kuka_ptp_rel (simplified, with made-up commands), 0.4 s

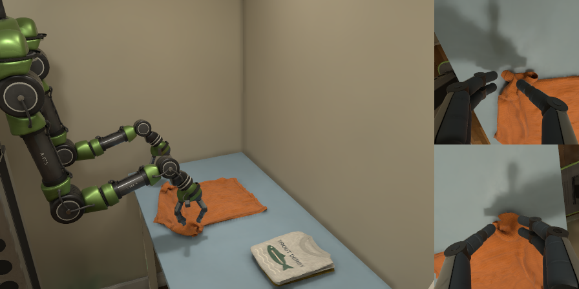R joints -5 2 102 -15 -67 -157, 542 -208 880, 0 0 -100, -96 28 0, 37, tips 0 -28 146, 12 27 147, -12 27 147. L joints 4 1 103 14 -66 159, 533 226 878, 0 0 -100, 96 -28 0, 32, tips 0 25 145, 12 -24 147, -12 -24 147. Torso joints 688. Base. Camera 239 -1366 1693, 31 86 -39, 94 -35 -3

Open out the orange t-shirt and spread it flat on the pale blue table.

R: PTP_REL {A1 -0.28, A2 0.15, A3 -5.13, A4 -0.37, A5 4.68, A6 0.87}
R: GRIP(37.4)
L: PTP_REL {A1 -1.34, A2 -0.24, A3 -4.82, A4 -2.12, A5 5.46, A6 2.87}
L: GRIP(32.1)
